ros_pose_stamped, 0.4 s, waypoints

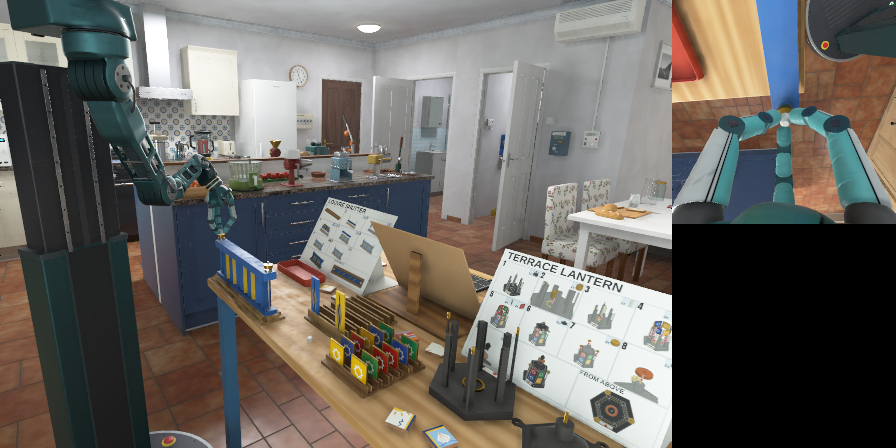R -21 455 194, 0 2 -100, -87 -49 -1, 13, tips 0 -13 152, 14 8 152, -12 7 152. Base. Camera 1009 -607 589, -45 86 -25, 88 47 2
pose: {position: {x: -0.0205, y: 0.4547, z: 0.1941}, orientation: {x: -0.862, y: 0.507, z: 0.006, w: 0.008}}
gripper: {position: 0.0125}
thumb: {thumb_x: 0.0000, thumb_y: -0.0131, thumb_z: 0.1520}
index: {index_x: 0.0140, index_y: 0.0081, index_z: 0.1524}
middle: {middle_x: -0.0124, middle_y: 0.0072, middle_z: 0.1522}
base: {forward: 0.0000, left: 0.0000, turn_left: 0.000}

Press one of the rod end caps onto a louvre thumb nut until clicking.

pose: {position: {x: -0.0204, y: 0.4543, z: 0.2143}, orientation: {x: -0.862, y: 0.507, z: 0.002, w: 0.006}}
gripper: {position: 0.0263}
thumb: {thumb_x: 0.0000, thumb_y: -0.0216, thumb_z: 0.1521}
index: {index_x: 0.0193, index_y: 0.0113, index_z: 0.1524}
middle: {middle_x: -0.0177, middle_y: 0.0103, middle_z: 0.1521}
